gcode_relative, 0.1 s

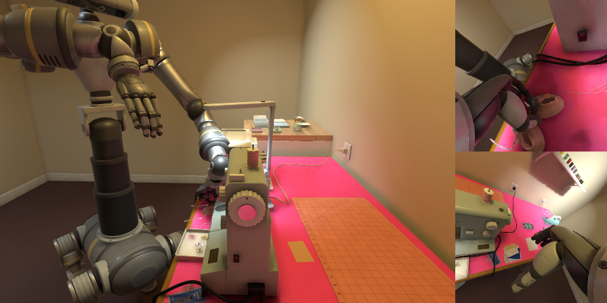R 594 -65 1142, 0 0 -100, 100 0 0, 81, tips 13 -10 103, 18 89 104, 3 90 105, -11 90 102, -24 88 86. L 387 251 764, 7 10 -99, 98 16 9, 6, tips 15 -25 91, 15 -51 91, 5 -37 57, -8 -35 51, -18 -34 46. Camera 1102 -279 1246, -72 63 -29, 66 75 -1

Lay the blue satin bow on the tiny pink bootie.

T2 G91 G1 X0.0 Y0.0 Z0.0 A0.0 B0.0 C0.0 S2.4
